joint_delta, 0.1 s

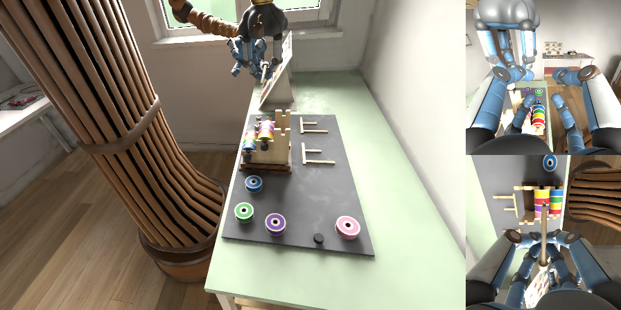R joints 21 100 -119 128 79 -61 -24, 448 -11 330, 1 1 -100, -67 75 0, 15, tips 0 -17 179, 17 2 180, 2 17 179, -16 -1 179. L joints -76 -47 50 113 130 -63 34, 380 83 331, -6 -100 0, -71 5 71, 56, tips 0 37 179, 38 0 179, 0 -38 179, -38 0 179. Torso joints 544. Base. Camera 470 -690 602, -17 73 -66, 99 13 -11

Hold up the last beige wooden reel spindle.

R530513504530504497495486t500503499i495496497m498497498r503502498 L450532560471492500531501t500501501i500500500m500500500r500500500 B500500500
